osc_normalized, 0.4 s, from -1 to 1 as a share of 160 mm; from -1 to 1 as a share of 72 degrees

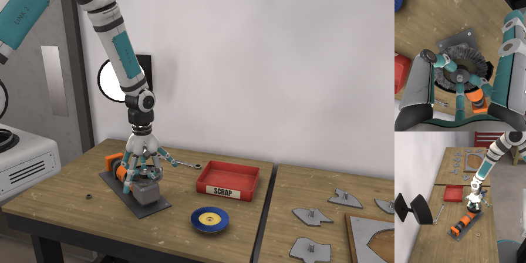R 471 -77 970, 0 0 -100, 14 99 0, 32, tips 0 -24 132, 105 -34 136, 14 19 132, -14 19 132, -105 -34 136. Base. Camera -221 -683 1480, 80 47 -37, 51 -86 0

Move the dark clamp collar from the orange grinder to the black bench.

[0.001, -0.001, 0.035, 0.000, 0.000, 0.000, 0.78, 0.000, 0.000, 0.000, -0.032, 0.008, 0.016, 0.000, 0.000, 0.000, 0.006, -0.006, -0.002, -0.006, -0.003, -0.006, 0.000, 0.000, 0.000]
